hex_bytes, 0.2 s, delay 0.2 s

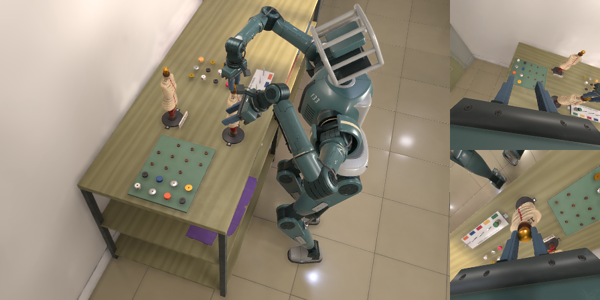R 36 1263 1359, 0 100 0, -66 0 -75, 26. L 9 1054 988, -71 68 18, 25 0 97, 44. Base. Camera 1585, 0 78 62, 100 0 0

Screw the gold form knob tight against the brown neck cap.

7FF8038027F6801D55FFF80080080080080080099D800800800
